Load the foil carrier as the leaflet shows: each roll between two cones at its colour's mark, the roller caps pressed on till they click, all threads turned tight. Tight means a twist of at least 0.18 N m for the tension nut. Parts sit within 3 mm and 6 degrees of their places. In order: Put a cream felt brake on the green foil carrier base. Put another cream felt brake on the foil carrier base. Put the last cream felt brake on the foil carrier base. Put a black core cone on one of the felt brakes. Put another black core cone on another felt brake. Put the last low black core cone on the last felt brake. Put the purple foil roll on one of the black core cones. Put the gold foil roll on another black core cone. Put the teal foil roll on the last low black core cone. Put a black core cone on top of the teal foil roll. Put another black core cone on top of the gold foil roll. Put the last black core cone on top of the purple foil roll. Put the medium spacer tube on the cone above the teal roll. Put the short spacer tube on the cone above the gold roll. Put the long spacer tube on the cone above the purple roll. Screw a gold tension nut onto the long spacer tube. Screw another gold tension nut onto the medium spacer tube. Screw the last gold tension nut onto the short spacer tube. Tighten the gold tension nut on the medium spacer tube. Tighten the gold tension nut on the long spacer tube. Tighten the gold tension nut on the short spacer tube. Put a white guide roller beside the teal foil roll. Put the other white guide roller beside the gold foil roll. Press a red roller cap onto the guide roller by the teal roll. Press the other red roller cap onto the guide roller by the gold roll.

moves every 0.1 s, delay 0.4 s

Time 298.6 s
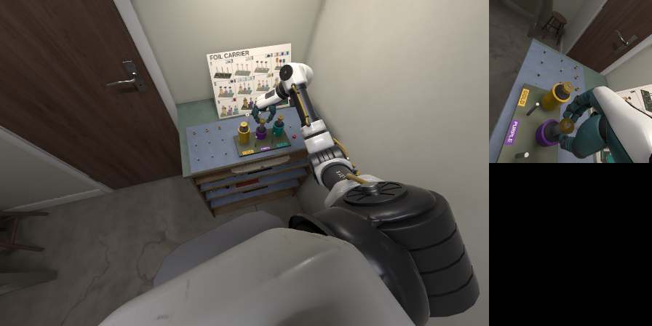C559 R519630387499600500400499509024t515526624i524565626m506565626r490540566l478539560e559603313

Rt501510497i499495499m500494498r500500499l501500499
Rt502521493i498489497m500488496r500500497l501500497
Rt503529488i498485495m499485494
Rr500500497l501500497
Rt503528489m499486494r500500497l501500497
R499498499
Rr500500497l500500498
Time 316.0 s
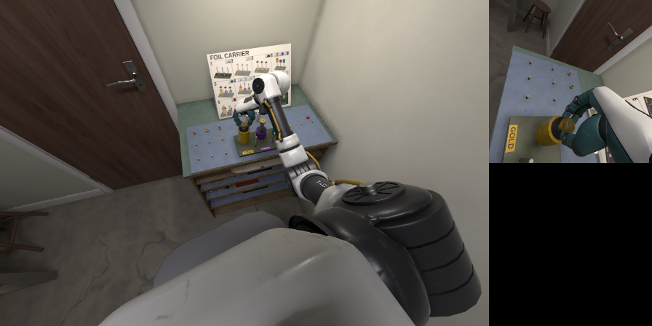C559 R499630381500600500404500527018t514531624i525563626m506564625r490541558l479540552e543612307

R500498499500511500500
R500498499500511500500
R500498499500511499500t506528489i496483494r500501500
R500498499500511499500
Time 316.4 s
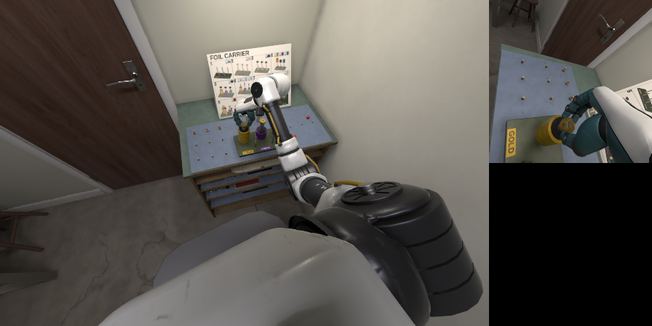C559 R499630381500600500408500539017t514531624i526563626m506564625r490542556l478541551e542613304

R500498499501511500500
R500498499501511500500
R500498499500511499500t507529488
R500498500500508499500
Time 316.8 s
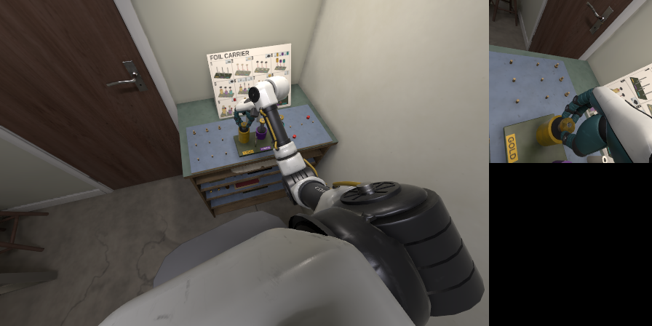C559 R499630381500600500415500552017t514531624i526563626m506564625r490542556l478541551e541615302

R500498499500506500500
R500498499500504500500i495482493
R500498499500504500500
R500498499500504500500
